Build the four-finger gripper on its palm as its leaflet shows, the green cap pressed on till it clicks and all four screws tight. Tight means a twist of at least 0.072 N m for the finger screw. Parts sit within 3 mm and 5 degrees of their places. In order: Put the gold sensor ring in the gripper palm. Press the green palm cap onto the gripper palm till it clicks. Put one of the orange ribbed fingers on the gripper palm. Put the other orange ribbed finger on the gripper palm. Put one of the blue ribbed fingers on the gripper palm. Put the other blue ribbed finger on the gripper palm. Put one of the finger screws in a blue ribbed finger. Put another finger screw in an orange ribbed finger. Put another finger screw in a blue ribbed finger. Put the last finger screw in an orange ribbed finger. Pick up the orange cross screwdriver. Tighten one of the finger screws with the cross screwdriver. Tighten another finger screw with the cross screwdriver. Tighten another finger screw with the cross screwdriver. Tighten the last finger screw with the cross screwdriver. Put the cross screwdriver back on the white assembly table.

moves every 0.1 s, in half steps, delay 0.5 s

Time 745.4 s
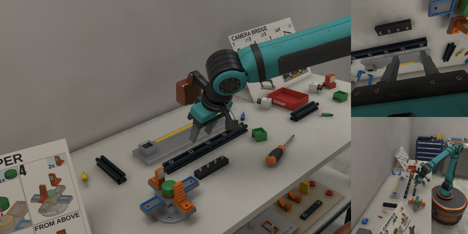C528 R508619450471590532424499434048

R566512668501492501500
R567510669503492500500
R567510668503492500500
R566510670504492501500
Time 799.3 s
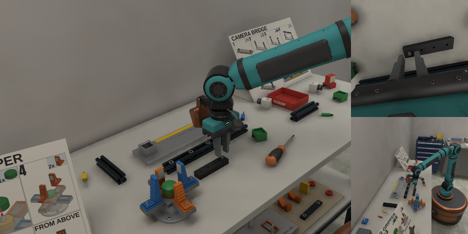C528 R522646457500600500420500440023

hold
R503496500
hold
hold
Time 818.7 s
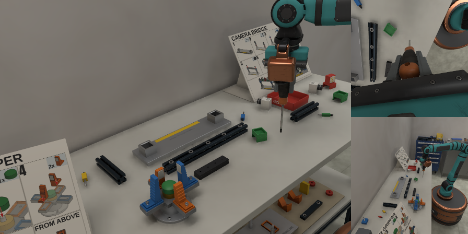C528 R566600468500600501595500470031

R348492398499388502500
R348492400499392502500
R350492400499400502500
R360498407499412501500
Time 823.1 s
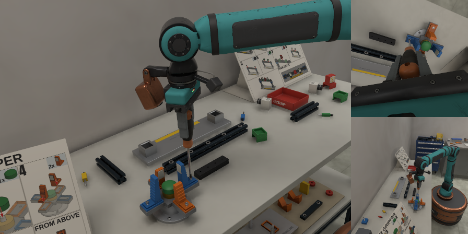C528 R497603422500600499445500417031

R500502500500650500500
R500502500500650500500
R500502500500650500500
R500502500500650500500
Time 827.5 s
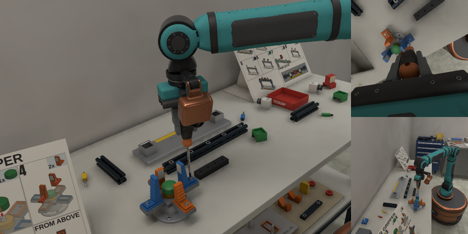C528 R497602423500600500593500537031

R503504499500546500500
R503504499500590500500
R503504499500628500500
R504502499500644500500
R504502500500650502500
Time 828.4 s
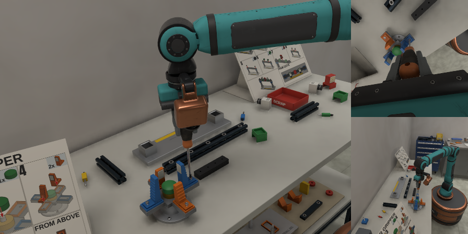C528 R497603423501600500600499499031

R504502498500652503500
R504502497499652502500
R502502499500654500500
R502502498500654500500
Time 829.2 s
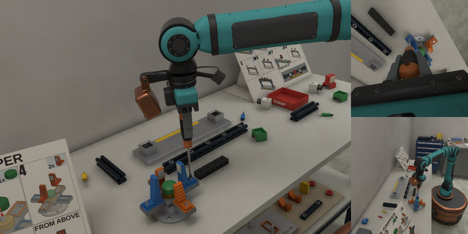C528 R497603422500600500495500400031

R501502498500652500500
R501502498500652500500
R500502498500654500500
R500502498500654500500
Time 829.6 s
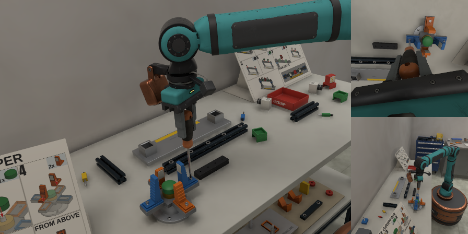C528 R497603422500600500424500434031

R500502500500652500500
R500502500500652500500
R500502500500650500500
R501496501500616500500
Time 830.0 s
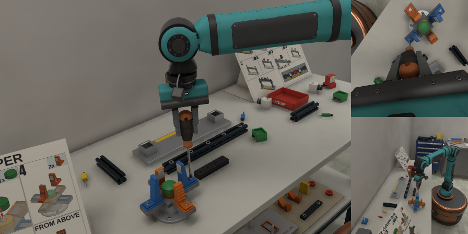C528 R497603422500600500400500509031

R503490499
R503486499500498500500
R504486499500434500500
R504490499500386500500
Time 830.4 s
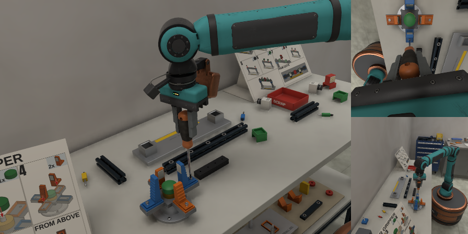C528 R497603422500600500438500578031

R504494500500362500500
R504496498499354502500
R504496498499352501500
R504496499501350502500
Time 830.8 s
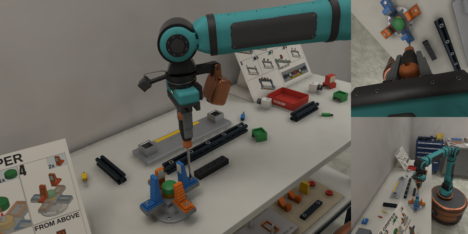C528 R496602422500600500466500594031

R504496500501350502500
R504496499500350502500
R504498500500350500500
R504498501500350500500
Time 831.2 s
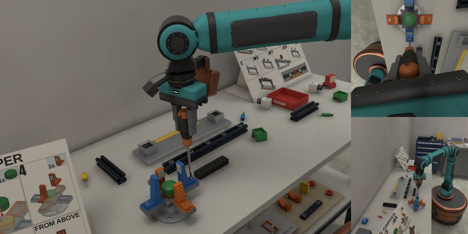C528 R497601422500600500413500549031

R504498502500350500500
R504496501500350500500
R504496501499350501500
R504496502498350501500
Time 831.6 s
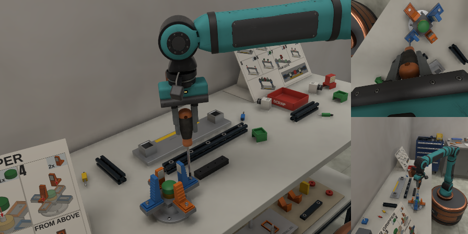C528 R497601422500600500404500471031

R503496501500350500500
R502496502500350500500
R502496500500350500500
R502496500500350500500
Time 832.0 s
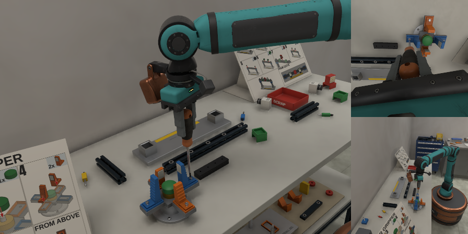C528 R497602422500600500455500411031

R502496501500350500500
R502496501500350500500
R500496500499350499500
R500496500499350498500
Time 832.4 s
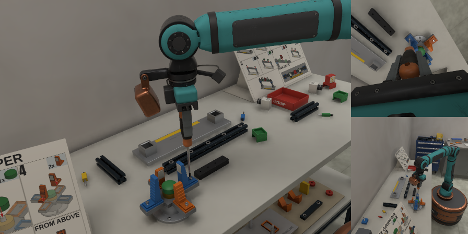C528 R497602423500600500533500406031

R500498500500350500500
R502502500500376500500
R502508498500420500500
R502510499
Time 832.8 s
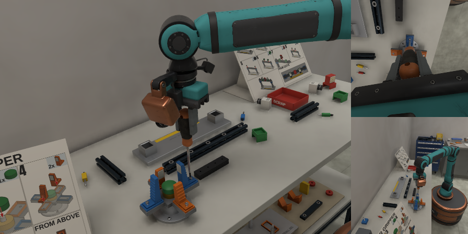C528 R497601423500600500591500459031

R503508499
hold
hold
hold
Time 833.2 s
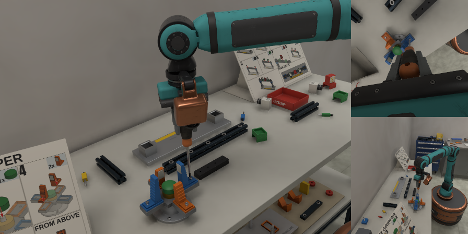C528 R497602423500600500593500536031

R503502499500544500500
R503502499500590500500
R504502500500628500500
R504502499500644500500
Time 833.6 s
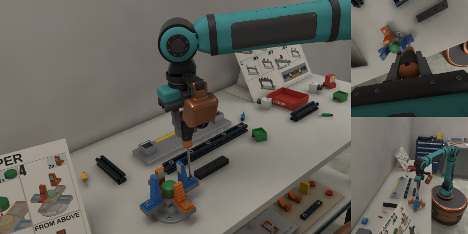C528 R497603423500600500591500541031

R504502500500650502500
R504502500500652502500
R504502499501652502500
R503502498501652502500
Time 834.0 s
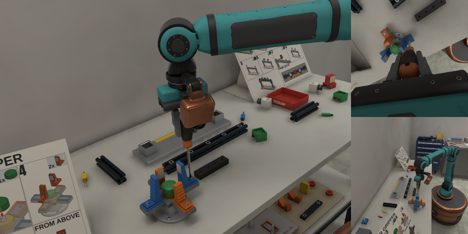C528 R497603423500600500598499517031

R504502499501652502500
R504502498502652501500
R504502497499652502500
R503502497500652500500
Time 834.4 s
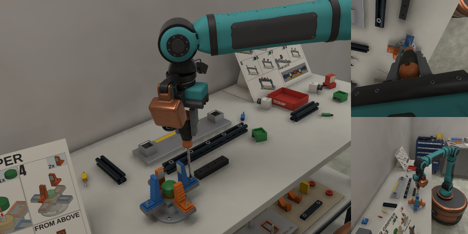C528 R497603423501600500582500443031

R502502498500654500500
R502502498500654500500
R501502497501654502500
R501502497501652502500
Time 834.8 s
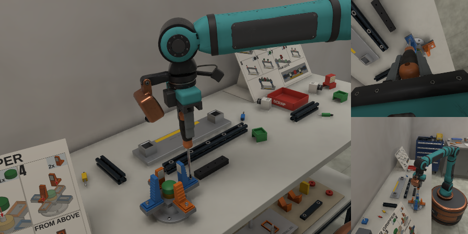C528 R497603423501600500515500401031

R501502499501652501500
R501502498500652500500
R501502498500652500500
R500502498500652500500
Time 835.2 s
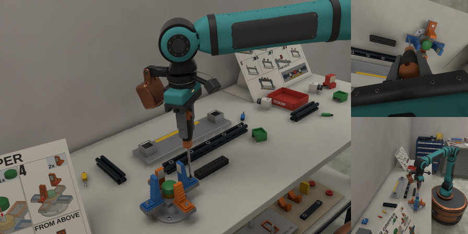C528 R497603422501600500439500421031

R500502498500652500500
R500502500500654500500
R500502500500654500500
R500502500500650500500
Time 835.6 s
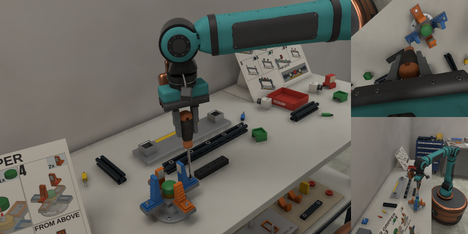C528 R497603422500600500401500489031

R501496501500616500500
R503490499
R503486499500498500500
R504486499500434500500
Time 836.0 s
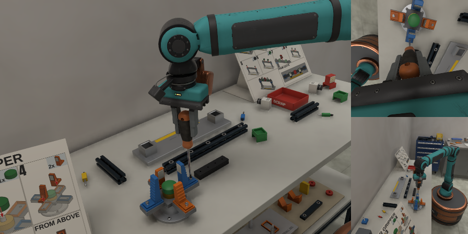C528 R497603422500600500424500564031

R504490499500386500500
R504494500500362500500
R504496498499354502500
R504496498499352501500
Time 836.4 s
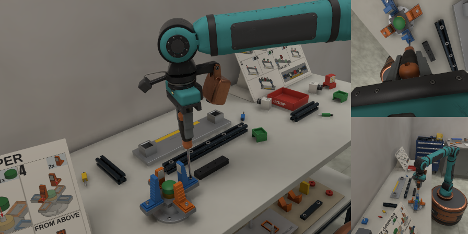C528 R496603422500600500471500596031

R504496499501350502500
R504496500501350502500
R504496499500350502500
R504498500500350500500
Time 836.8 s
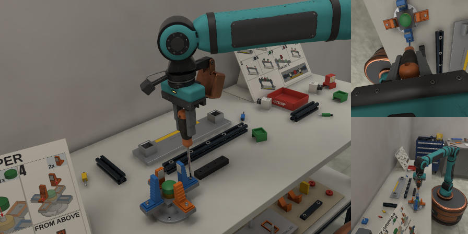C528 R497602422501600500424500565031

R504498501500350500500
R504498502500350500500
R504496501500350500500
R504496501499350501500
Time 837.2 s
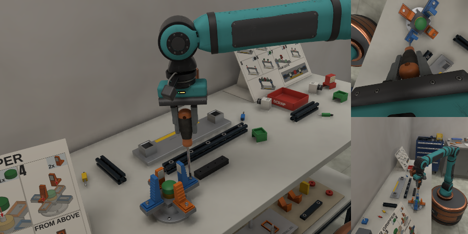C528 R497602422500600500400500491031

R504496502498350501500
R503496501498350501500
R502496502500350500500
R502496500500350500500
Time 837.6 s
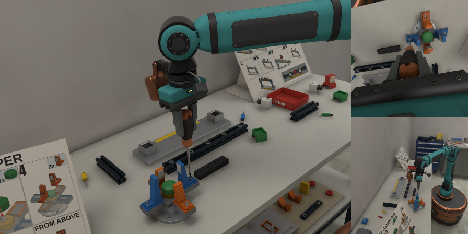C528 R497602422500600500438500422031

R502496500500350500500
R502496501500350500500
R502496501500348500500
R500496500500348500500
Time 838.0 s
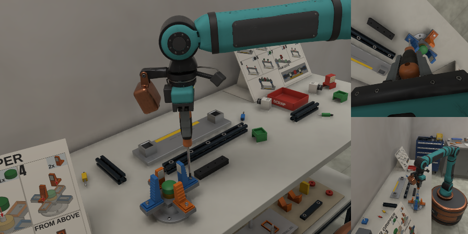C528 R497602423500600500513500401031

R500496500500350500500
R500498500500350500500
R502502500500378500500
R502510498500420500500
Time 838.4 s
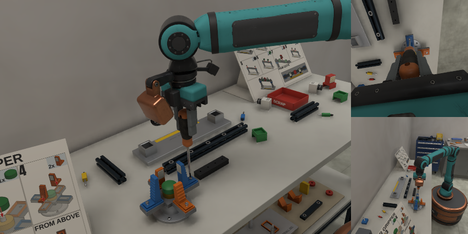C528 R497602423500600500581500441031

R502510499
R503508499
hold
hold
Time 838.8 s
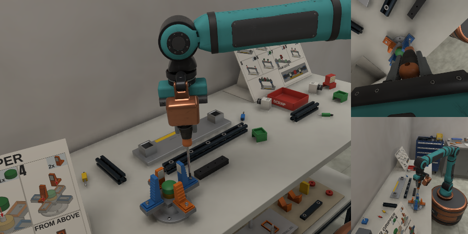C528 R497602423500600500598500518031

hold
R503502499500546500500
R503502499500590500500
R504502500500628500500
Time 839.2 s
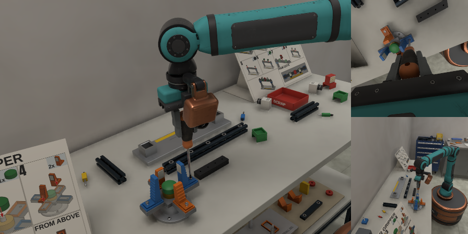C528 R497603423500600500591500541031

R504502499500644500500
R504502500500650502500
R504502500500652502500
R504502499501652502500
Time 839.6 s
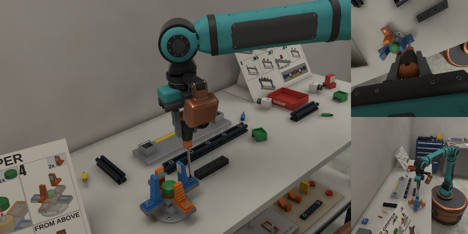C528 R497603423500600500594500533031

R503502498500652500500
R504502499500652500500
R504502498499652502500
R504502497501652503500
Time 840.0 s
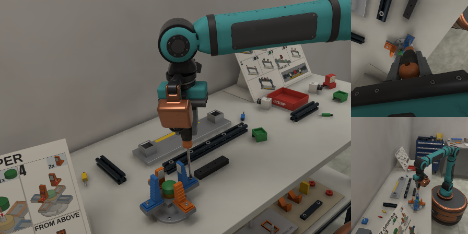C528 R497603423500600500592500460031

R503502497501652502500
R502502496500652500500
R502502498500654500500
R501502497500654500500
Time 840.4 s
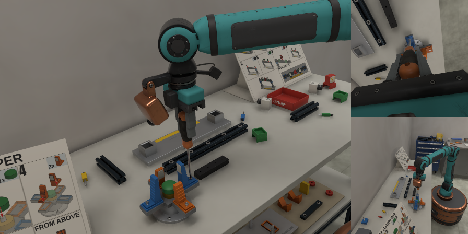C528 R497603423501600500535500406031

R501502497501654502500
R501502499501652501500
R501502498502652501500
R501502498500652500500
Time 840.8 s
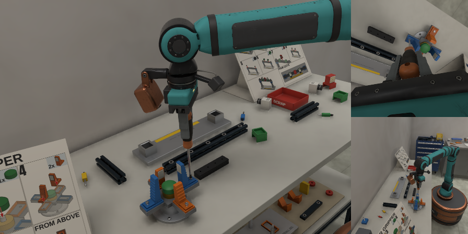C528 R497603422500600500457500410031

R500502500500652500500
R500502500500652500500
R500502500500652500500
R500502500500652500500
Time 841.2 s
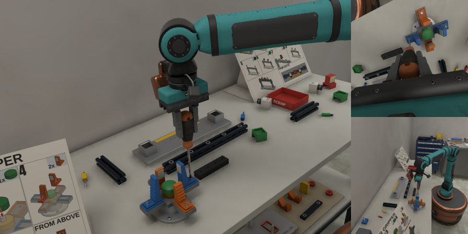C528 R497603422500600500405500470031

R500502500500650500500
R503496500500616500500
R503490499
R503486499500498500500
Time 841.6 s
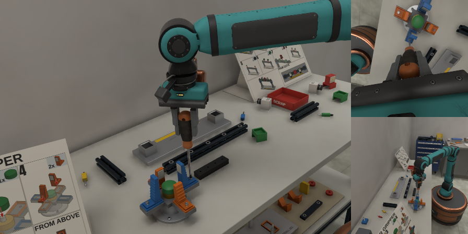C528 R497603422500600500412500548031

R503486499500434500500
R504490499500386500500
R504494500500364500500
R506496499500354500500
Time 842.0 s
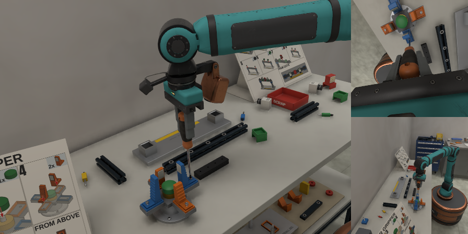C528 R496603422500600500466500594031

R504496498500352500500
R504496499501350502500
R504496500501350502500
R504496501500350502500
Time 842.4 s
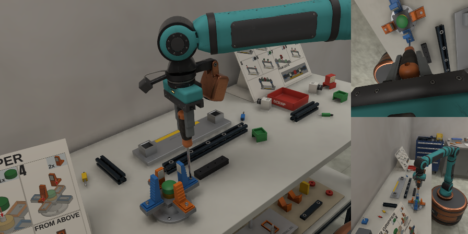C528 R497602422500600500438500578031

R504496500500350500500
R504498501500350500500
R504498500500350500500
R504496501499350502500
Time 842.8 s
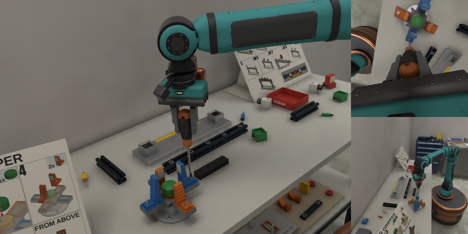C528 R497602422501600500401500511031

R504496501499350501500
R503496501500350500500
R503496501500350500500
R502496502500350500500
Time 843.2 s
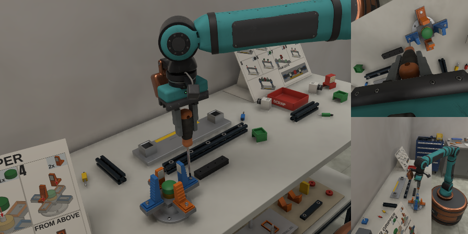C528 R497602422500600501423501436031

R502496502500350500500
R501496502498350500500
R502498501498350499500
R500498500500350500500
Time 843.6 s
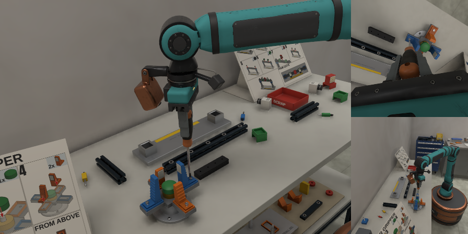C528 R497602422500600500493500400031

R501498499500348500500
R502496499500348500500
R502496499500350500500
R500500500500378500500
